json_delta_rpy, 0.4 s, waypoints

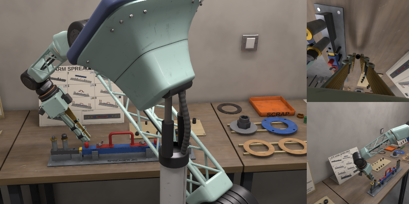R 854 70 50, -24 -45 -86, 89 -46 -1, 20. Base. Camera -490 549 869, 77 -48 -42, -53 -85 0

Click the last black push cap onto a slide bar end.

{"arm": {"position": {"x": 14.1, "y": 9.6, "z": -10.0}, "rotation": {"roll": -21.4, "pitch": 9.8, "yaw": -1.5}, "grip": 0.00}}
